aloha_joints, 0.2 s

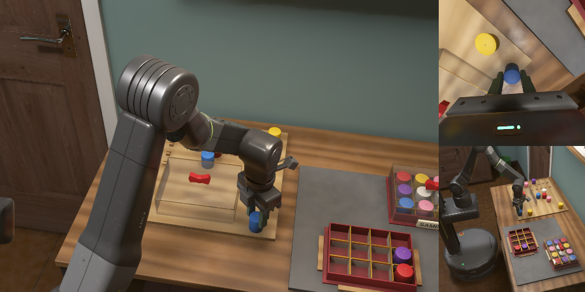R joints 25 43 88 0 49 20, 481 -269 56, 0 0 -100, -71 -71 0, 36. Torso joints 403. Base. Camera -354 -319 1066, 72 12 -68, 18 -98 1
[0.436, 0.745, 1.543, -0.005, 0.851, 0.355, 0.33, 0.403, 0.000, 0.000, 0.000]

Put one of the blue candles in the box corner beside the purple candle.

[0.436, 0.745, 1.542, -0.005, 0.851, 0.354, 0.22, 0.403, 0.000, 0.000, 0.000]
